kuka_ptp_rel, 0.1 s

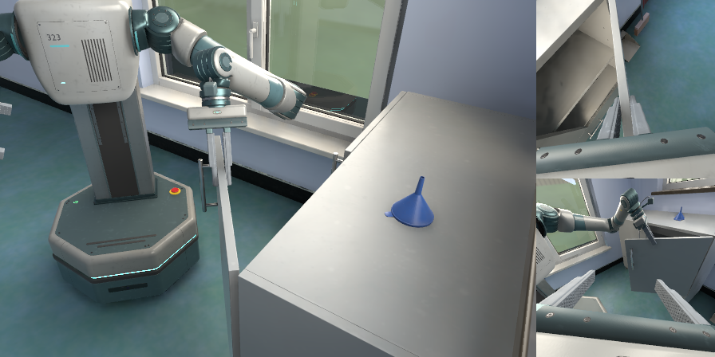R joints 55 39 -29 107 -61 84 -24, 529 -102 900, -19 89 -42, 96 8 -25, 128. L joints 52 52 -33 123 -122 102 44, 619 338 777, 50 -3 -87, -6 -100 0, 18. Torso joints 460. Camera 1372 266 1296, -80 19 -56, 22 98 2

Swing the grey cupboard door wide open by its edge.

L: PTP_REL {A1 3.70, A2 -1.94, A3 -5.36, A4 0.18, A5 -0.92, A6 1.60, A7 7.23}
L: GRIP(0.0)
